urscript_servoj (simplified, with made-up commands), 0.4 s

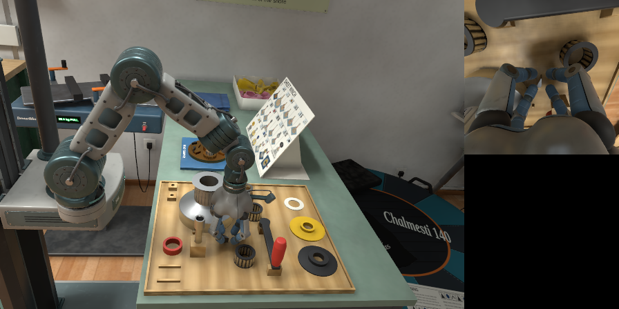R joints 67 -69 24 110 0 45 142, 494 -140 881, 0 0 -100, -77 -64 0, 30, tips 0 -24 158, 24 0 157, 0 25 157, -25 0 158. Torso joints 583. Base. Camera 374 -851 1550, 13 86 -50, 99 -9 10
servoj([1.1752, -1.2125, 0.4275, 1.9226, 0.0005, 0.7921, 2.4858])
rq_move(207)
set_thumb([0.000, -0.024, 0.158])
set_index([0.024, 0.000, 0.157])
set_middle([0.000, 0.025, 0.157])
set_ring([-0.025, 0.000, 0.158])
set_torso([0.583])
set_base([0.000, 0.000, 0.0000])

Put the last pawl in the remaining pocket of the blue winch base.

servoj([1.1770, -1.2124, 0.4311, 1.9132, 0.0010, 0.7983, 2.1966])
set_index([0.024, 0.000, 0.158])
set_base([0.000, 0.000, -0.0001])
